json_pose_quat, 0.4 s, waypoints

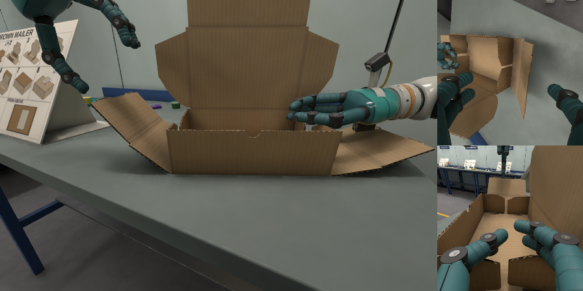R 530 -121 79, 0 99 -15, 99 2 12, 12, tips 0 -11 143, 12 13 145, -12 23 146. L 495 206 167, 2 -58 -81, -3 81 -58, 96, tips 0 58 146, 12 -55 147, -12 -54 147. Base. Head 4 22. Camera 195 6 150, 92 6 -38, 6 -100 0
{"right": {"position": [0.530, -0.121, 0.079], "rotation": [0.434, -0.503, -0.565, -0.489], "gripper": 0.012, "thumb": [0.000, -0.011, 0.143], "index": [0.012, 0.013, 0.145], "middle": [-0.012, 0.023, 0.146]}, "left": {"position": [0.495, 0.206, 0.167], "rotation": [0.004, -0.019, 0.952, -0.305], "gripper": 0.096, "thumb": [0.000, 0.058, 0.146], "index": [0.012, -0.055, 0.147], "middle": [-0.012, -0.054, 0.147]}, "base": [0.000, 0.000, 0.000], "head": [0.062, 0.387]}

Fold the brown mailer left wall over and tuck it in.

{"right": {"position": [0.527, -0.121, 0.061], "rotation": [0.447, -0.513, -0.555, -0.478], "gripper": 0.013, "thumb": [0.000, -0.014, 0.144], "index": [0.012, 0.014, 0.145], "middle": [-0.012, 0.018, 0.145]}, "left": {"position": [0.497, 0.191, 0.141], "rotation": [0.007, -0.023, 0.902, -0.431], "gripper": 0.100, "thumb": [0.000, 0.060, 0.146], "index": [0.012, -0.059, 0.147], "middle": [-0.012, -0.059, 0.146]}, "head": [0.060, 0.384]}
